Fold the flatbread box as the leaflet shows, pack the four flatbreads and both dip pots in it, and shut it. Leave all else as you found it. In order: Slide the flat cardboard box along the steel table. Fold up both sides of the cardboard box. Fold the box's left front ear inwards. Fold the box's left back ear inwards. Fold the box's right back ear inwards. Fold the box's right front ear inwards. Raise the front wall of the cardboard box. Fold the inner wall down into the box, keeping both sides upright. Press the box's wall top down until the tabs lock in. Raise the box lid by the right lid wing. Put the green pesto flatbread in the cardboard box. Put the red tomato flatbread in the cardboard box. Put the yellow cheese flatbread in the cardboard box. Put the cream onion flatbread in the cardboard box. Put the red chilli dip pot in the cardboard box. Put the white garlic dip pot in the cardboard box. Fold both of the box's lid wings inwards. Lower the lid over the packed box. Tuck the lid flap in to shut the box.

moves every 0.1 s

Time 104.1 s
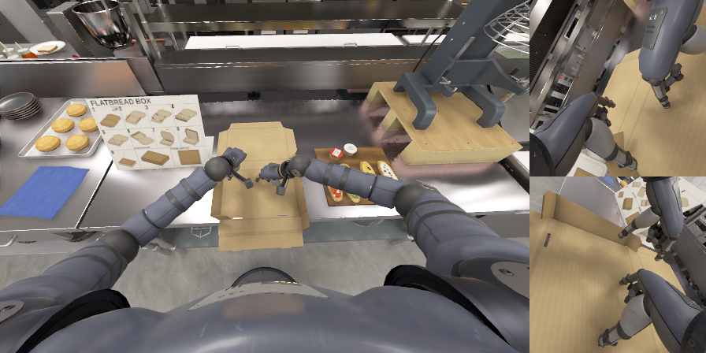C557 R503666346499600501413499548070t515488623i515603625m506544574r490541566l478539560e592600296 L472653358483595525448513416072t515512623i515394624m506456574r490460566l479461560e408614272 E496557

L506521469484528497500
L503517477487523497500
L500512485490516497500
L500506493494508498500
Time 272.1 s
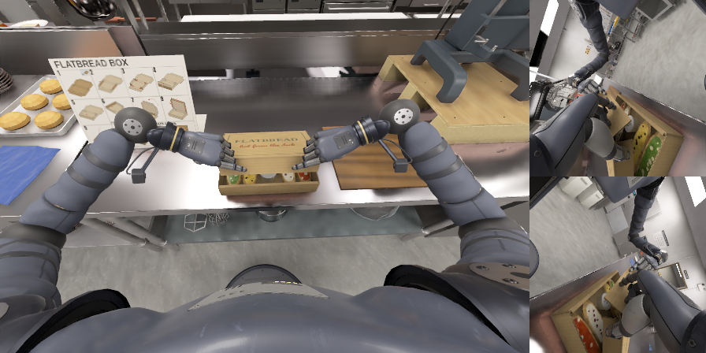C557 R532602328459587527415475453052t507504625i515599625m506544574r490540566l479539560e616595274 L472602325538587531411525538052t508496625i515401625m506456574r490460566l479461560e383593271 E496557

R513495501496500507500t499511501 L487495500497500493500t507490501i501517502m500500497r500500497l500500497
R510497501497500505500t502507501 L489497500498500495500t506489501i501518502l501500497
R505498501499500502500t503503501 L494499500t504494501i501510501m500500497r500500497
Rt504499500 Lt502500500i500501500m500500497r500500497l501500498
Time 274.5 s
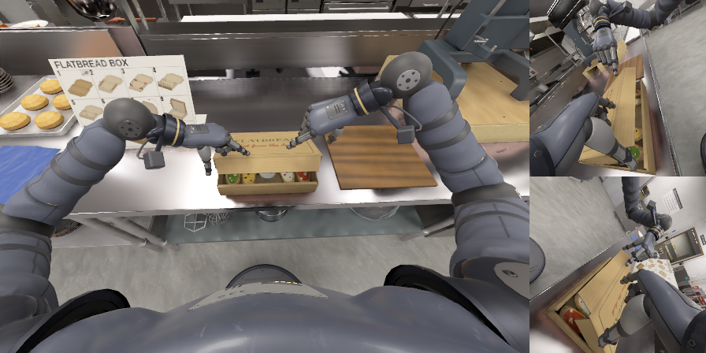C557 R528589336487595528403493478072t515487623i515606623m506544574r490540566l479539560e612585289 L476596323524597499414521454070t515512623i515396624m506457574r490460566l478460559e381587274 E496557

R458503550505512497500 L513502497489482494500
R462505549505509497500 L516502497491485494500
R469513549504506498500 L520502498494489496500
R474522550503504499500 L523502499497493498500
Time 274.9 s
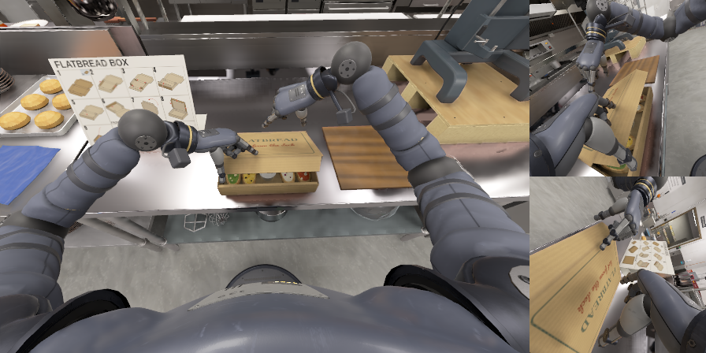C557 R512593358495594534400498491072t515487623i515606623m506544574r490540566l479539560e595585305 L484597321532595494427520435070t515512623i515396624m506457574r490460566l478460559e385590276 E496557

R476532551503504499500 L529502500500496499500
R477540552503503499500 L535502501501498500500
R480542547502502499500 L537502501502499500500
R484539540502502499500 L536502501502499500500
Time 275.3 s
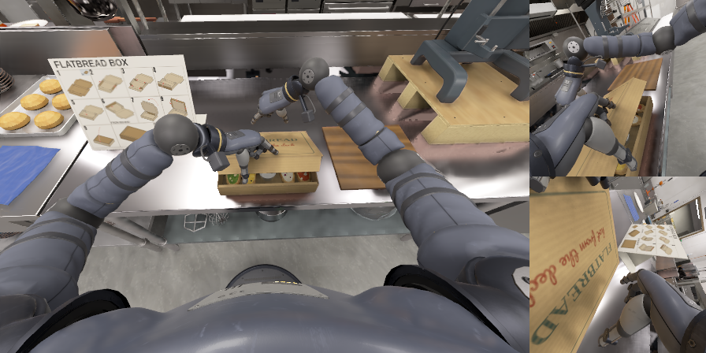C557 R504607377498593535400500494072t515487623i515606623m506544574r490540566l479539560e580587311 L497598322532595496429521433070t515512623i515396624m506457574r490460566l478460559e396595284 E496557

R490528527 L529501500502499500500
R495517515 L521500500502499500500
R498508506 L511500499
hold
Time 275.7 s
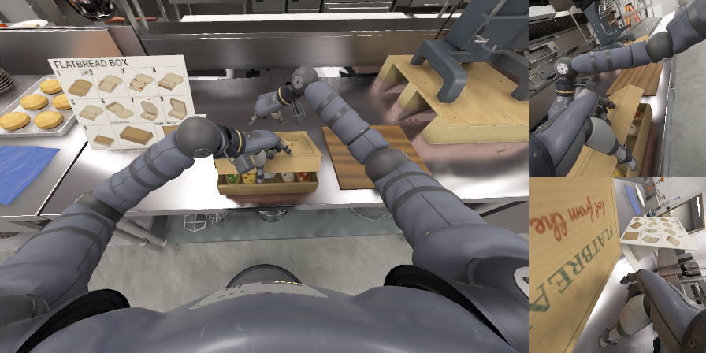C557 R500615385499593537400501496072t515487623i515606623m506544574r490540566l479539560e573588312 L506598322532595498430522433070t515512623i515396624m506457574r490460566l478460559e405597290 E496557

R500501500
hold
hold
hold
L500500500
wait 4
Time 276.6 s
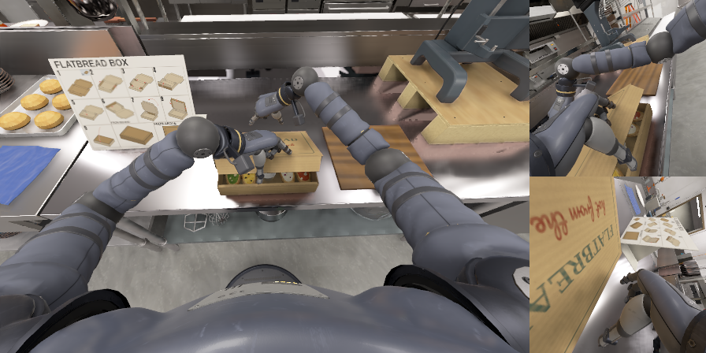C557 R500616386499593537400501496072t515487623i515606623m506544574r490540566l479539560e573588312 L506598322532595498430523433070t515512623i515396624m506457574r490460566l478460559e405597289 E496557

R500504499 L500504499
R500508498 L501508498500501499500
R500512496 L501514497501502498500
R500514495 L501517496501502497500i500498499
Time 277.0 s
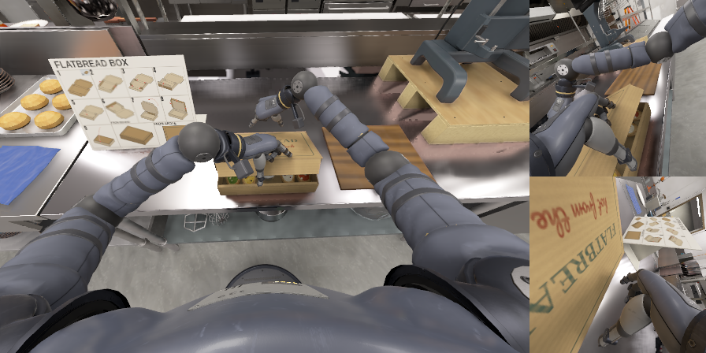C557 R500619385499593537400501496072t515487623i515606623m506544574r490540566l479539560e573590311 L507601321534594498429524434071t515512623i515396624m506457574r490460566l478460559e404599287 E496557

R501513495 L501518496501502496500i501498499
R501508496 L501516496501502496500i501497499
R500505496 L501510498501502496500
R500503496 L501503499502502496500i500495498
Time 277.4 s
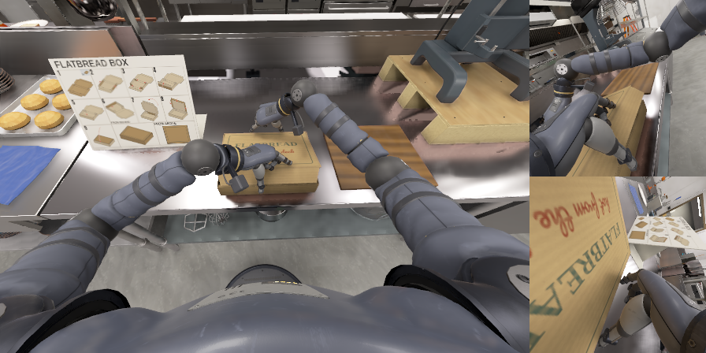C557 R501623383499593537400501496072t515487623i515606623m506544574r490540566l479539560e574592310 L507607320539592499429529436070t515512623i515396624m506457574r490460566l478460559e401603281 E496557

R500501497 L501499502503502495500
R500500498 L500497503504503494500i500497499
L498498503504505492500i500498499
L497501503505506490500i500499500
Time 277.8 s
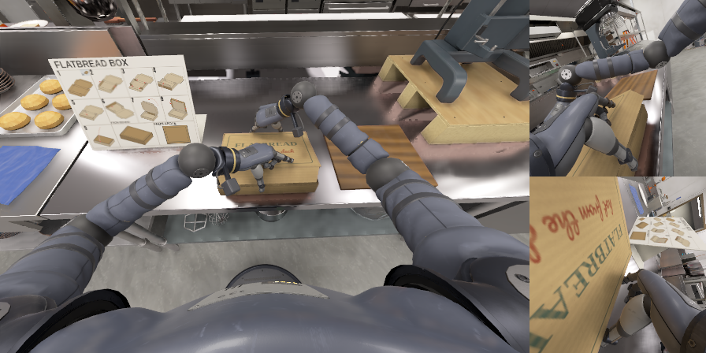C557 R501623382499593537400500496072t515487623i515606623m506544574r490540566l479539560e575593309 L507607321548588501429540442072t516513623i515394623m506457574r490460566l478460559e398604277 E496557

L498503504505507490500
L498505504506506492500
Ri501500500 L498505507508503495500t497500500
L499504509508501499500t496499500
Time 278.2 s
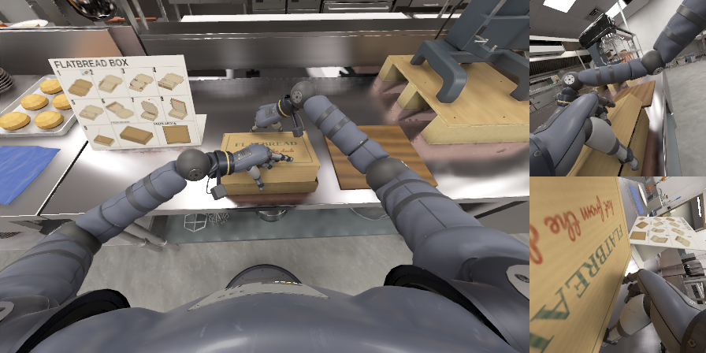C557 R501623382499593537400500496072t515487623i514605623m506544574r490540566l479539560e575593309 L507608323558581505430553452072t518513623i515394624m506457574r490460566l478460559e394604273 E496557

Ri502500500 L501503510507499503500
L502503512506498506500t494498500
Ri503499500 L502503513504497508500
Rt501500500i503498501 L502504514504495510500t491494501
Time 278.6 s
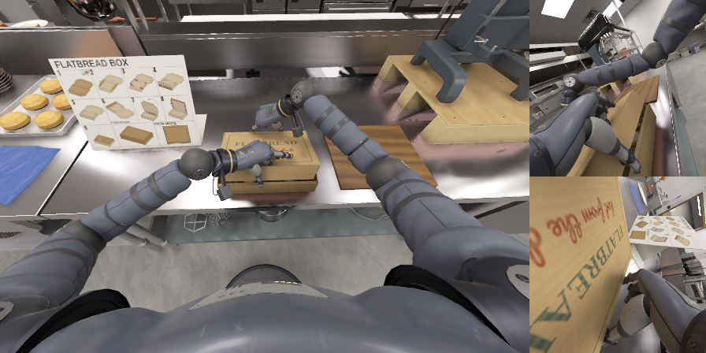C557 R501623382499593537400501496071t514488623i514604623m506544574r490540566l479539560e575593309 L507609327552584514428552454076t520517621i515394624m506456573r490460566l478460559e397605275 E496557

Ri503497501 L503504510504495512500t490494501
Ri503496502 L504504506503496514500t490494501m500501502
Rt502501500i504494502 L505505505501496517500t490496500m500500503
Ri504494502 L506507504499497519500t490498499
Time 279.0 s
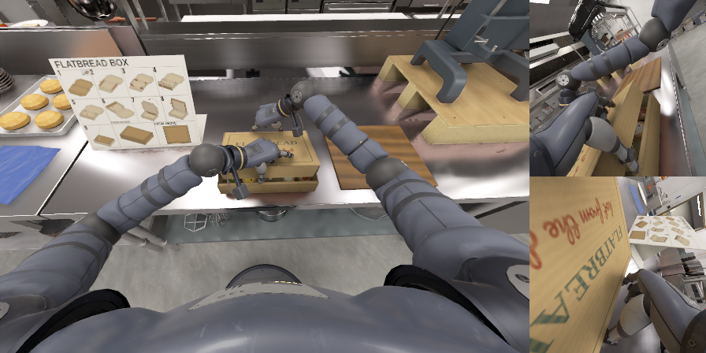C557 R501623382499593537400500496070t514487623i514602624m506544574r490540566l479539560e575593309 L508611330536591520423542451075t517516621i515394624m506457572r490460566l478460559e404605281 E496557

Ri504493502 L507508503499498519500t490499499
Ri503494502 L506509502499498519500t490498499i500503501m500500501
Ri503495502 L503507502499498517500t491498500m500500499
Ri503495502 L501505502499499513500i500504501
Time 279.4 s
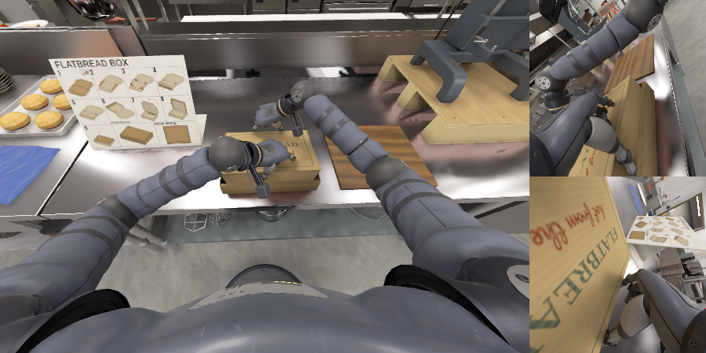C557 R501623383499593537400500496067t515488622i515597626m506544574r490540566l479539560e575593310 L510614330512597521418521448078t514518619i515392623m506456575r490460566l478460559e413602290 E496557

Rt502501500 L500507502499500509500i501505502
Rt503502500 Lt494498500i502506503
Rt503504501i503496501 Li502508503
Ri503497501 Lt495498500i503509503
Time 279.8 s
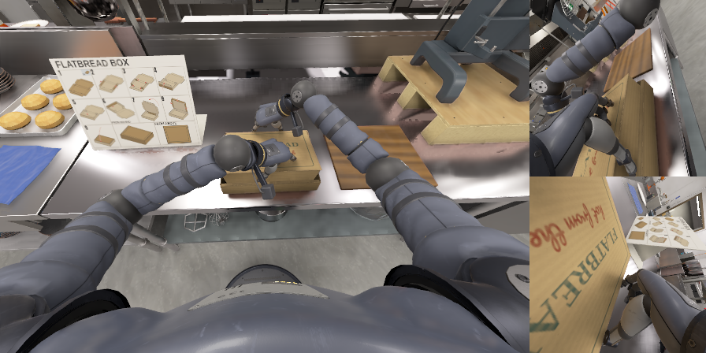C557 R501623383499593537400500496066t515489622i515596626m506544574r490540566l479539560e575593310 L510613330506597522416517448078t513517620i514391622m506456574r490460566l478460559e415601292 E496557

Lt495499500
Ri503498500 Li503508503
Rt503501500i503498500 L499509503t496498500
Li504508503
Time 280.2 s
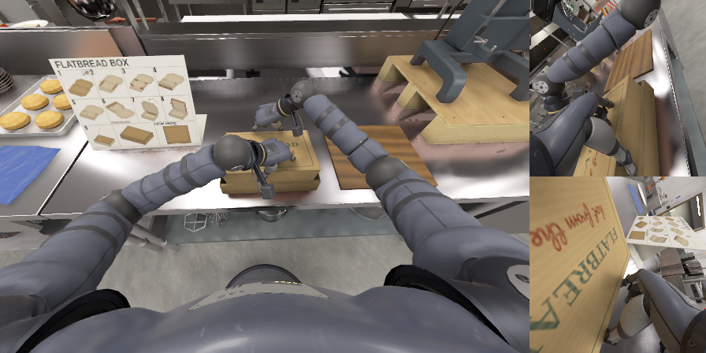C557 R501623383499593537400500496063t515492623i516596626m506544574r490540566l479539560e575593310 L510613330506597523416517448078t513519619i514394623m506456574r490460566l478460559e414601292 E496557

hold
Lt496497501
Rt503500500
Lt496497501
Ri502498501 Li503508503
Rt503500500
Ri502497501
Ri503497501 Lt496497501
Ri503497501
Li503509503
Lt496498501
Rt504500500 Lt497498501
hold
Li503509503
hold
Rt503500500i503498501
Lt496497501
hold
Lt496496501
Lt497496501
Ri502498500
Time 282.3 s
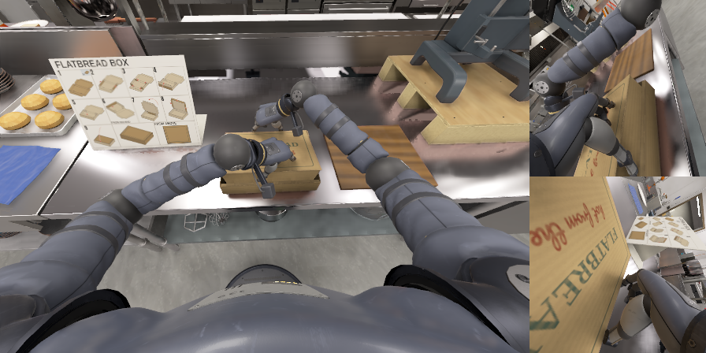C557 R501623383499593537400500496063t516492623i516597626m506544574r490540566l479539560e575592310 L510613330506597523417517448078t514519619i515395624m506456574r490460566l478460559e414601292 E496557

Lt497496501
Ri502499500
Lt497497501i503508502
Ri503500501 Lt497496501
Ri503499501 L498509501497499503500i503507502
L497508502497500498500i503506502
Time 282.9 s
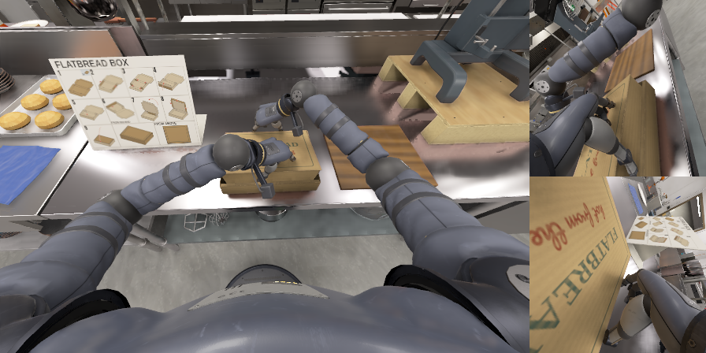C557 R501623383499593537400500496064t516492623i516598626m506544574r490540566l479539560e575592310 L510613330508597522417519447078t514519618i516395624m506456574r490460566l478460559e414601292 E496557

R501503497 L497506502497500494500
L496504503498500492500i502504501
L496503504499501493500
L496503506500501495500i500499499
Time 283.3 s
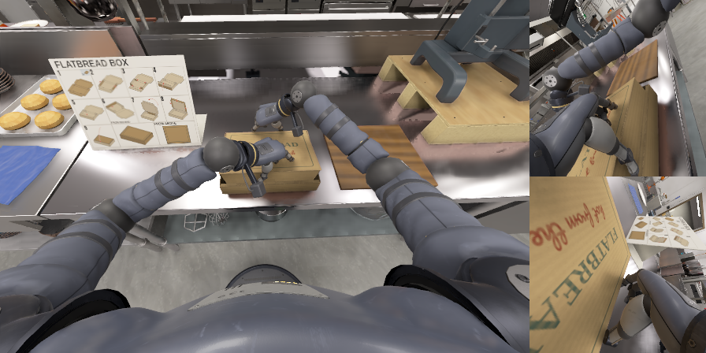C557 R501623382499593537400500496063t515492623i515598626m506544574r490540566l479539560e575593310 L509612331519596521420528447075t517519618i518401626m506456574r490460566l478460559e410603287 E496557

Ri502499500 L497503508500501497500i499496498
Ri503499500 L498504508i498493497
L499505508500500501500
L500505507500500504500
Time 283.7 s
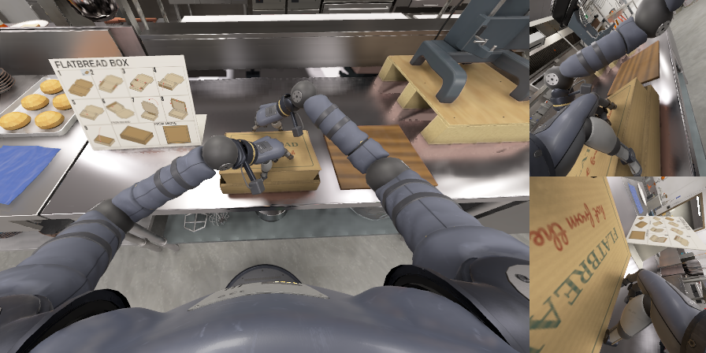C557 R501623383499593537400500497063t515493623i515597625m506544574r490540566l479539560e575593310 L509612332519596520420527447078t521521618i516399625m506456574r490460566l478460559e409603287 E496557

Ri503499501 L501506506501500507500t490494502i499495498
Ri503498501 L501507506501500508500e507492511
L501507505500500508500
L501508504500500508500t490493503i500495499
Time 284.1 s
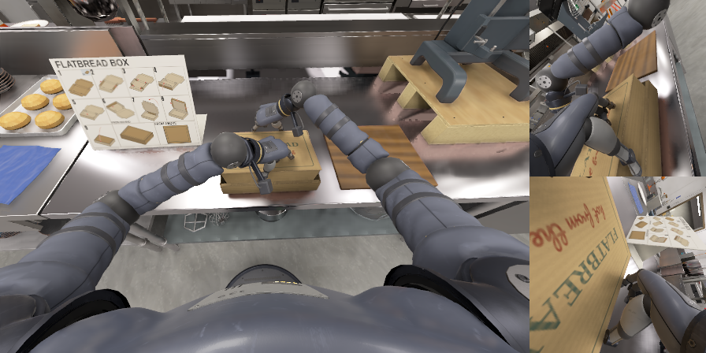C557 R501623383499593538400500497063t515492623i515597626m506544574r490540566l479539560e575593310 L510613332510597521418520446080t520522617i515397624m506456574r490460566l478460559e413601292 E496557

L501508502499500508500
L501508501498500508500t490494502i501497499
Ri504499501 L501508502t490495501
L501508503498500505500i503501501
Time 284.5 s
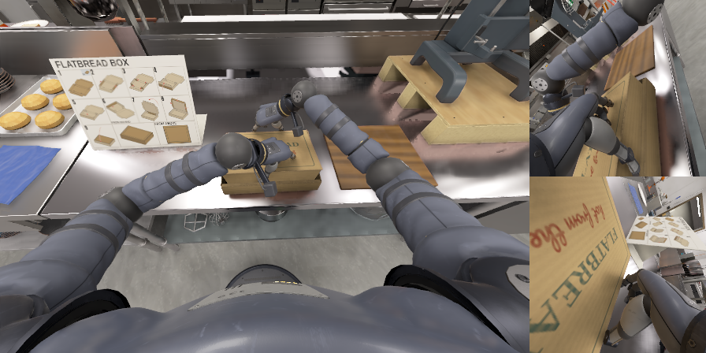C557 R501623383499593538400500496063t515492623i515597626m506544574r490540566l479539560e575593310 L510613331504598522417516446079t518518619i512391622m506456574r490460566l478460559e415600293 E496557

hold
Li505503502
Rt504500500i503499500 Lt491497501i505504502
hold
Ri503500500 Li506505503
hold
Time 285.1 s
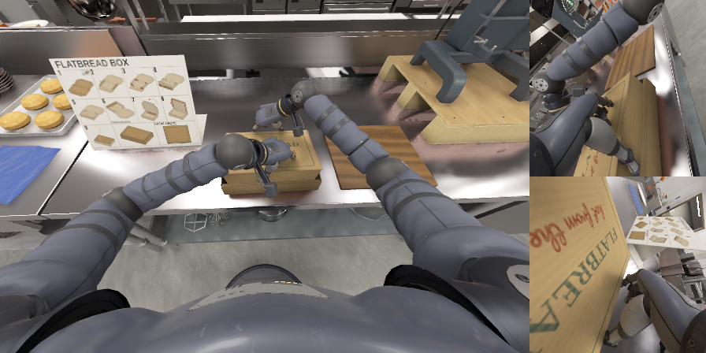C557 R501623383499593537400500496063t515492622i516596626m506544574r490540566l479539560e575593310 L510613331504597522418516445079t518518619i513392622m506456574r490460566l478460559e415600293 E496557

Li506506503
hold
Li506505503
L500509502498501504500
L500508501501502503500i506506503
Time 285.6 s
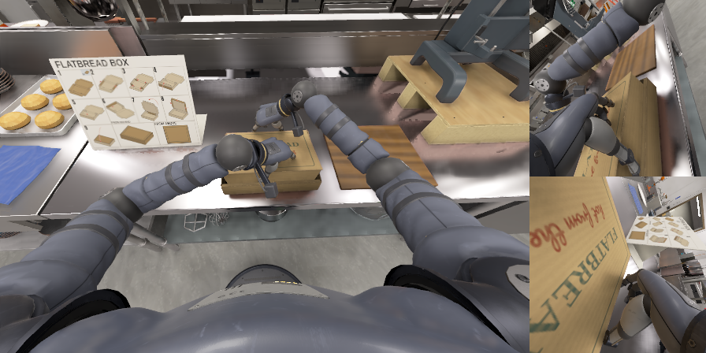C557 R501623383499593537400500496063t515492622i516597626m506544574r490540566l479539560e575593310 L510613331505597523418517445079t518519619i514393623m506456574r490460566l478460559e415600293 E496557

L501506499505503502500
L501505497509503500500i506506503
L501503495511504499500t491495501
L500503496509504499500i504505502
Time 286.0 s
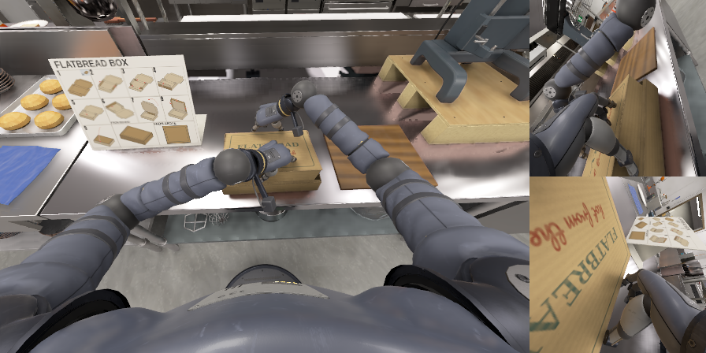C557 R501623382499593537400500496063t515492622i516597626m506544574r490540566l479539560e575593309 L511613330507593537417526451079t515520618i518397625m506456574r490460566l478460559e413602290 E496557

Ri502499500 L499503500506503499500
L499503504504503499500i502502501
L499503506504503499500i502501500
Ri502499501 L498503508t495494502i500499500
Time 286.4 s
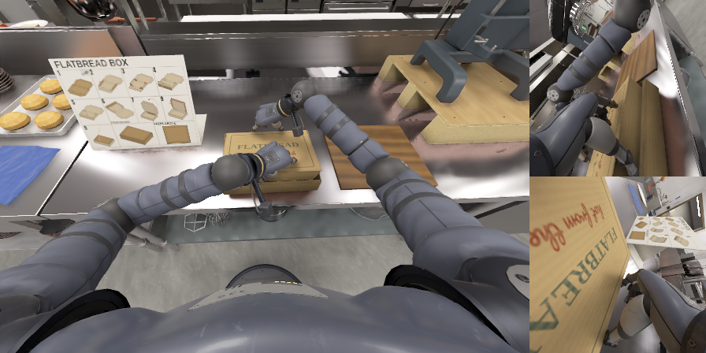C557 R501623382499593537400500496063t515492622i516596626m506544574r490540566l479539560e575593309 L511613330510590542416530454078t515521618i520399626m506456574r490460566l478460559e411604287 E496557

L498501507502502500500i498498499
Ri502498501 Li496497499
L499501506i496497499
hold
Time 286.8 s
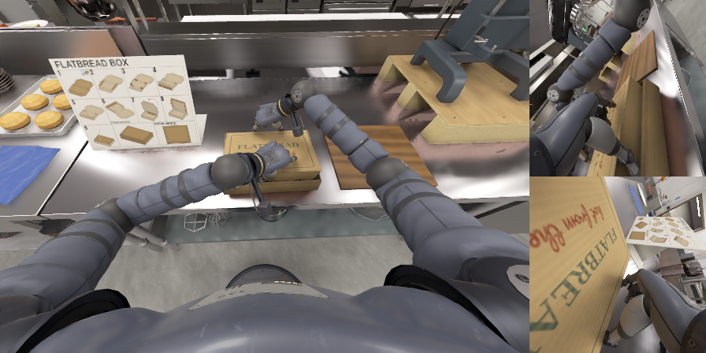C557 R501623382499593537400500496063t515492622i515596626m506544574r490540566l479539560e575593310 L511613331510590542416530455081t518522617i516395624m506456574r490460566l478460559e410603288 E496557

Ri502499500 L499501505
hold
hold
hold
hold
Lt491493503
Ri503499501
hold
Ri503498501
hold
hold
Ri503499500
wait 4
Ri503499501
Lt490493502
Ri503498501
